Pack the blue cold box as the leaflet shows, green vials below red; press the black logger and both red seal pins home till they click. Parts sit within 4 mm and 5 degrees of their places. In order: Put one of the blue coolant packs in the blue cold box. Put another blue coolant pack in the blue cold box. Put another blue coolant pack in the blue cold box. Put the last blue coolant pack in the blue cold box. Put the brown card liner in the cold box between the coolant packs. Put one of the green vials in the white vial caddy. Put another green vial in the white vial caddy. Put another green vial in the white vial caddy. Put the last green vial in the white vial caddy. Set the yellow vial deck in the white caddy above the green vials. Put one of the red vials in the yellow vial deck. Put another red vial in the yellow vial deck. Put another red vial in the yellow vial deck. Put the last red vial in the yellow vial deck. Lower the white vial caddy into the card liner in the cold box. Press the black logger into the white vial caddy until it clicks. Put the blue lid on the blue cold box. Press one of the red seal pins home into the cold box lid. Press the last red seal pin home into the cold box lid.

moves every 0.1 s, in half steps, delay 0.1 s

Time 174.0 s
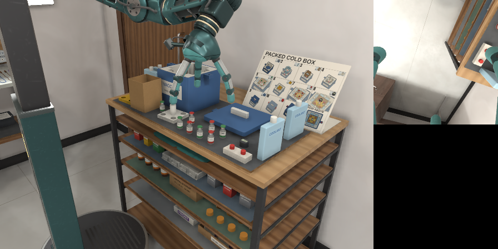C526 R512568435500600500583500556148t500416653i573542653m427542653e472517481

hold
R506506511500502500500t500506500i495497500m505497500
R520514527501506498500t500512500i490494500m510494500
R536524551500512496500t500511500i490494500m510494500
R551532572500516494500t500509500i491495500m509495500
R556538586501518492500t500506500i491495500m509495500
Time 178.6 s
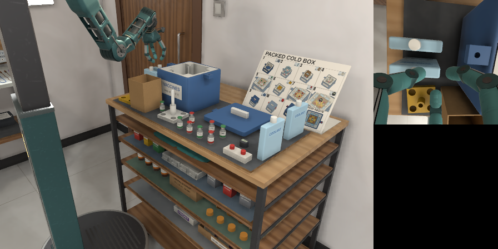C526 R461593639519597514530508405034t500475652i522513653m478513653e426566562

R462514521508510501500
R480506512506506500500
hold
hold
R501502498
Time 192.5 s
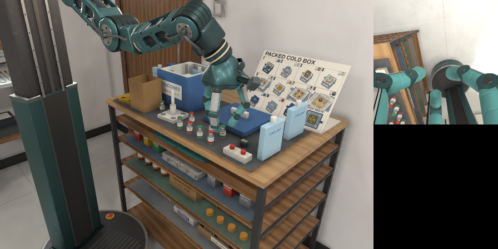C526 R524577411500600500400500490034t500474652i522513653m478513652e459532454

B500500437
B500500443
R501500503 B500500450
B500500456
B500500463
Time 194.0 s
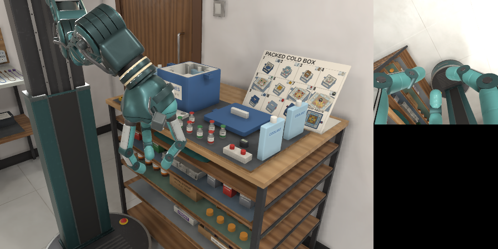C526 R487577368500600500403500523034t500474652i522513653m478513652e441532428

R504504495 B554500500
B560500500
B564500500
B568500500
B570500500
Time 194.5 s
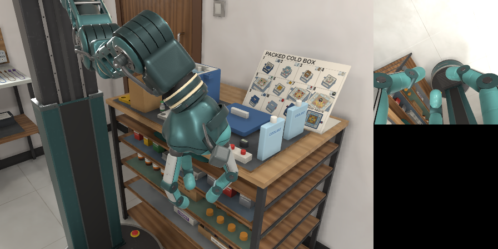C526 R509577343500600500403500523034t500474652i522513653m478513652e460532406

B571500501
B570500501
B568500500
B564500500
B559500500
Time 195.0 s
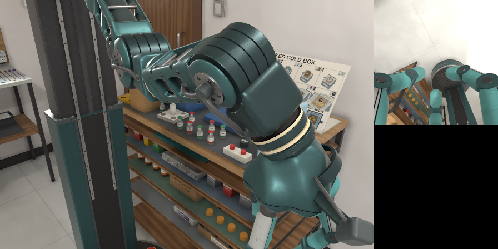C526 R534578315500600500403499523034t500474652i522513653m478513652e484532379

B553500500
B545500500
B537500500
B528500500
B518500500
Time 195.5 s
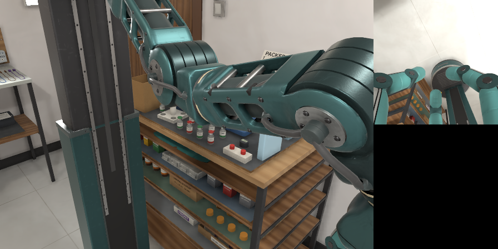C526 R551578296499600500403499523034t500474652i522513653m478513652e502532359

B508500500
B502500503
B500500509
B500500517
B500500525
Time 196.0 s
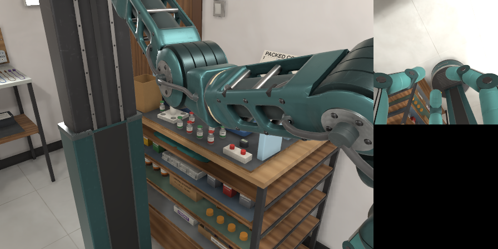C526 R554577296500600500402500521034t500474652i522513653m478513652e506532356

R504502500 B500500532
B500500539
R503500503 B500500546
B500500552
B500500558
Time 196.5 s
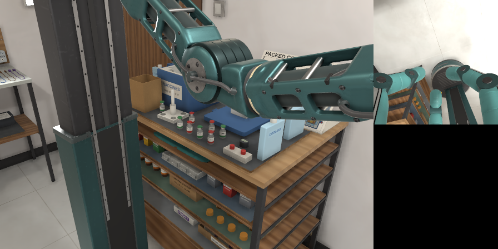C526 R574578311500600500400500508034t500474652i522513653m478513652e516533363

B500500563
R502500501 B500500569
B500500573
B500500577
B500500580
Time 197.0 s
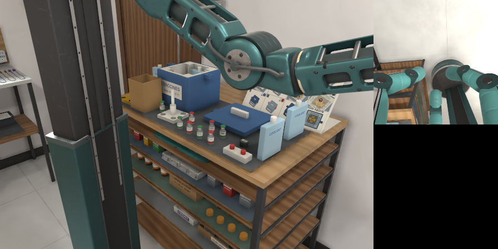C526 R598578339500600500401500486034t500474652i522513653m478513652e532533379

B500500583
B500500585
B500500586
B500500586
B500500586
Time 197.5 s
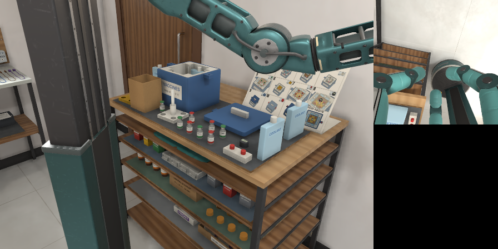C526 R622578392500600500411500454034t500474652i522513653m478513652e545533404

R499500502 B500500586
B500500584
B500500583
B500500579
B500500576
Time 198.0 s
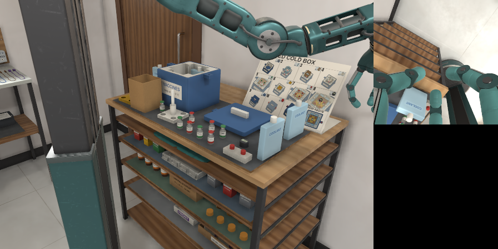C526 R628578445500600500430499429034t500474652i522513653m478513652e551533433

B500500571
R501498498 B500500567
B500500561
B500500556
B500500550
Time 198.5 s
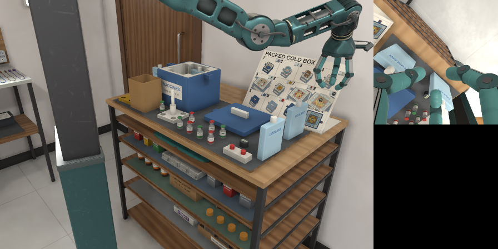C526 R621577487500600500449499414034t500474652i522513653m478513652e549532457

R499500497 B500500543
B500500536
B500500529
R501500498 B500500522
B500500514
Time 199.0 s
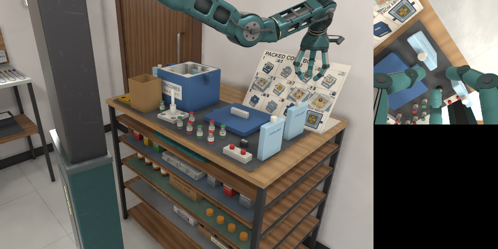C526 R612577509500600500462500408034t500474652i522513653m478513652e545533471

R503500497 B500500507
hold
hold
hold
hold
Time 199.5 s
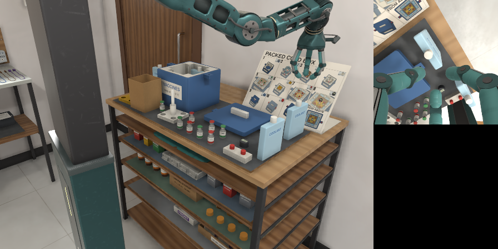C526 R611578512500600500464500407034t500474652i522513653m478513652e544532473

hold
R500502500
R500514500e500514500
R500530500e500532500
R500546500e500544500
R500552500e498546499
R500550500e498544499
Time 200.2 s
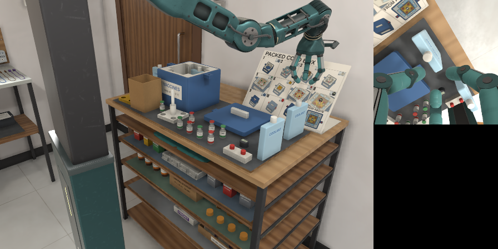C526 R611583512500600500464500407034t500474652i522513653m478513652e544538473

R500544500e500542500
R500538500e500540500
R500528500e502538501
hold
hold
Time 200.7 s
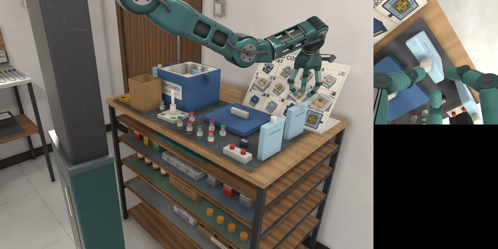C526 R611595512500600500464500407034t500474652i522513653m478513652e544549473

hold
hold
hold
R501508509500498500500
R502518516
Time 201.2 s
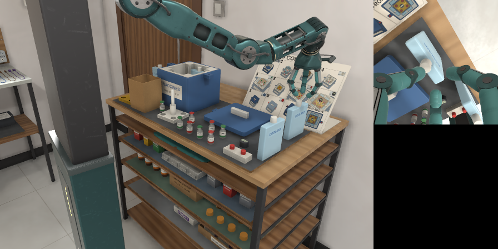C526 R611595512500600500464500407034t500474652i522513653m478513652e544550473

R503530520500496500500
R502538518501496498500
R502536511
R501530503
R500518500
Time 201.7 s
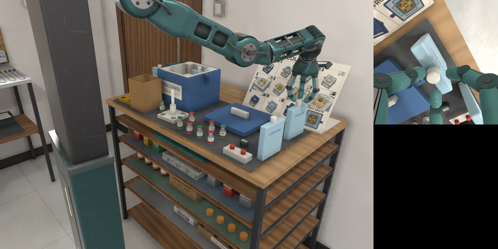C526 R612603516500600500466500406034t500474652i522513653m478513653e544548475

R501510498
R500504500
hold
hold
R500500500
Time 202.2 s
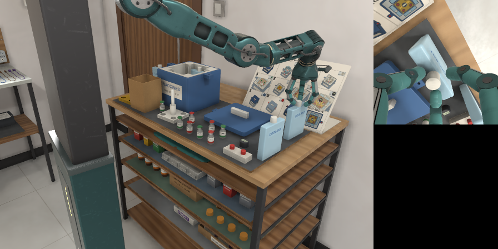C526 R612605516501600500466500406034t500474652i522513653m478513653e544548475

Rt500503500i497498500m502499500
Rt500505500i495497500m504497500
Rt500505500
Rt500505500i495497500m505497500
Rt500505500i495497500m505497500
Rt500505500i495497500m505497500
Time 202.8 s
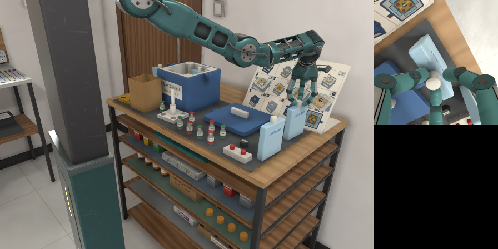C526 R612605516501600500466500406024t500479652i517510653m482510653e544548475

Rt500499500i495497500m500500499
Ri495497499m500500499
Rt500499499i495497499
Rt500507498i494496497m508495497
Rt500515494i486492491m517490491
Rt500520491i480488486m523487486
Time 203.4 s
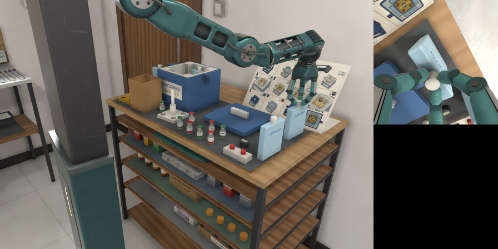C526 R612605515501600500466500406018t500480653i511506653m483510653e544548475

R500498500t500518491m522487487
R499484502i482489487
R496464505500498500500
R485438526500490500500t500519491i481489487m523487486
R471418547500482500500t500521489i478488484m526485483
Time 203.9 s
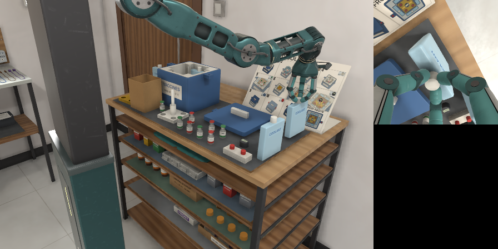C526 R612603516500600500467500406014t500482653i509505651m485509652e544548475

R457416567500474500500t500523487i476486481m528484480
R446428578500470500500t500524486i475486480m529483479
R439438584500468500500
R438442583502468501500i475486481
R435446580501468503500
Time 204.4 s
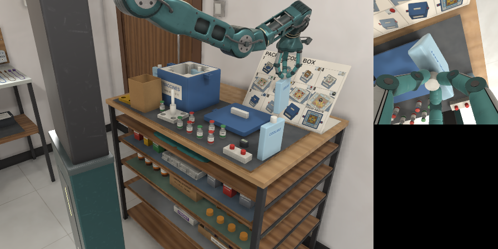C526 R599582536501600500492500400014t500482652i509505651m485509652e542544485

R430448580499466502500
R425452576500466500500
R420452574500466500500
R416454572500466500500
R417454571500466500500
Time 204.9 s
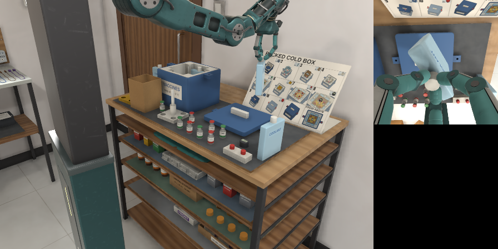C526 R579570556501600500523500403014t500482652i509505651m485509652e536537498

R413458565501466503500
R410458561501466503500
R407460558500466500500i476487482
R403462557500466500500
R401466551500466500500
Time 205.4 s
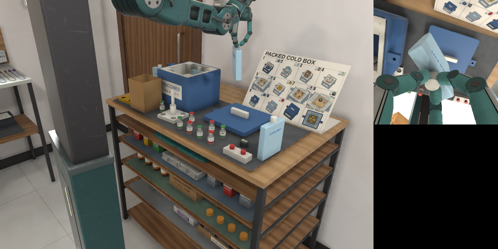C526 R555560573501600500552500415014t500482652i509505651m485509652e527531510

R398470548500466500500
R395476543501464503500
R392480540501464503500
R390486534500464500500
R388492534500464500500
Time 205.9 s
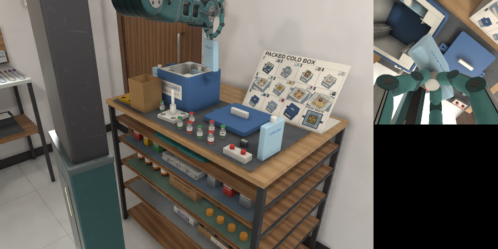C526 R531554584500600501575500433014t500482652i509505651m485509652e515526521

R387498531500464500500
R390502530499466502500
R399506527499468502500
R416506523502472501500
R440506515502480501500
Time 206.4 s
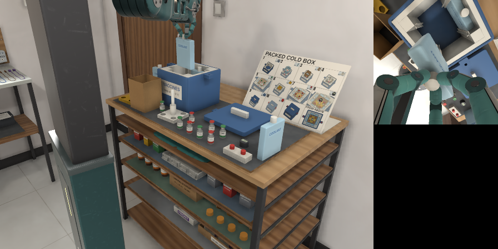C526 R499555593500600500593500463014t500482652i509505651m485509652e499524528

R464504510500488500500
R483500504500494500500i476487483m530483479
R494498500
hold
hold
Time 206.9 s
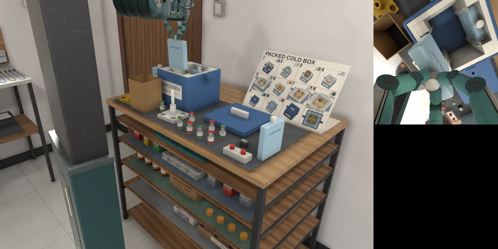C526 R492556595500600500596500470014t500482652i509505651m485509652e494522530

hold
R498506499499498504500
R496516499497498503500t500524486i476488483m530484478
R497522497
R499524497
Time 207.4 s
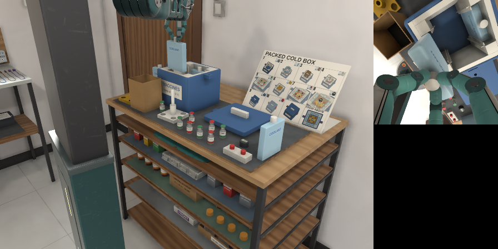C526 R492559595499600499596501471014t500482652i509505651m485509652e494522530

R500524500
R501526498i476488483m530484478
R499538497i476488483m530484478
R501550498i476488483m530484478
R501568498i477488483m530484478
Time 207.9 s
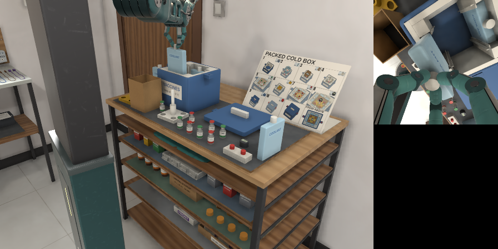C526 R492568595499600499596501471014t500482652i509505651m485509652e494527529

R501578498i477488483m530484478
R500582500i477488483m530484478
R498574499i477488483m530484478
R499560497i477488484m530484478
R499548497i477488483m530484478
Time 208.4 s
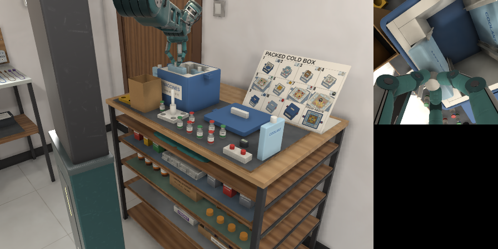C526 R492588595499600499596501471014t500482652i509505651m485509652e493535527

R497534497499500502500i476488483m530484478
R495522496i477488484m530484478
R495512496i477488484m530484478
R495506496i477488484m530484478
Ri476488484m531484478
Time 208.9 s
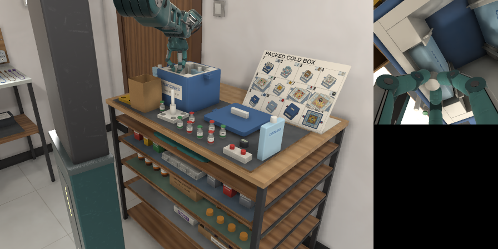C526 R492596595498600499596501471014t500482652i509505651m485509652e493536526

Ri476488484m531484478
Ri476488484m531484478
Ri476488483m531484477
R495498496t500519490i482491488m524487484
Rt500507497i493497497m509495496
R495496496t500499500i501500500m499500500
R497494497t500499500
Rt500499500i501501500m499501500
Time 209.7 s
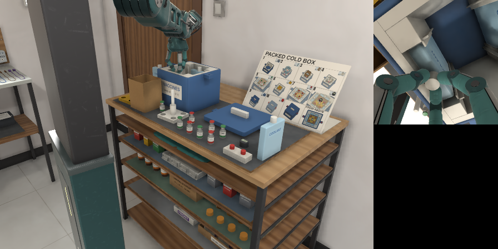C526 R492597595498600499596501471016t500481653i510506652m484509653e493536526

Rt500498499i501501499m498501499
Rt500493500i506504500m495503500
Rt500490500i511506500m493504500
R499498497t500489501m493504501
R497488497t500490502m494504501
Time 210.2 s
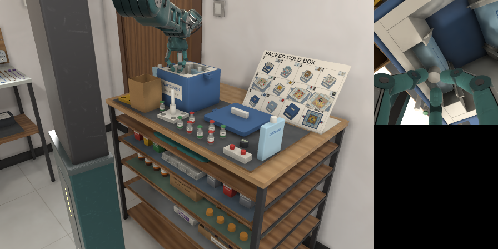C526 R492596595498600499596501471025t500477651i516509652m481511652e493535527

R500474496t500492502i503502501m495503501
R518454481499508502500t500496501m499500500
R544444465498518506500t500504500m502499500
R567462444496526509500t500506500
R583480431496530511500
